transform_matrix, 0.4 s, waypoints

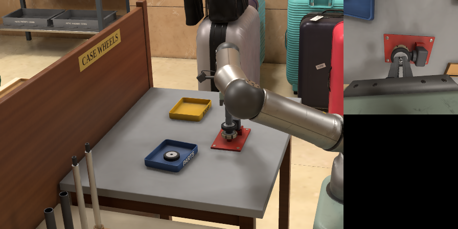R 449 -159 86, 0 -1 -100, 15 -99 1, 8. Base. Camera 29 1478 885, 32 -85 -42, -94 -33 -6
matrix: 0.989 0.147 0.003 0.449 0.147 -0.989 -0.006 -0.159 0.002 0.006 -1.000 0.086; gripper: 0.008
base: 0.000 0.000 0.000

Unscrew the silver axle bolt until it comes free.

matrix: 0.743 0.669 0.007 0.450 0.669 -0.743 -0.004 -0.159 0.002 0.007 -1.000 0.086; gripper: 0.000
